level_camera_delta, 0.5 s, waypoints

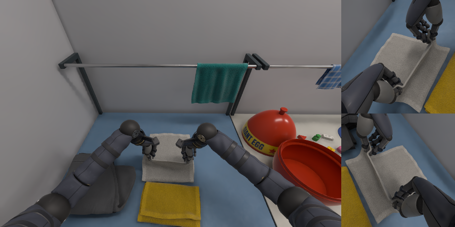R 79 621 363, 3 94 -34, -42 32 85, 0, tips 16 42 123, 22 53 126, 5 51 125, -13 47 122, -27 49 109. L -96 619 372, -6 94 -34, -48 -32 -81, 0, tips 13 -45 122, 20 -56 126, 4 -53 124, -12 -49 121, -28 -50 109. Base. Head 0 42. Camera 1494, 0 67 74, 100 0 0

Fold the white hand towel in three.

R503557527466503500500t504531483i497481491m500491494 L500559529467497503501t506473485i500520491m501508496r500500500l500500500 B500500500
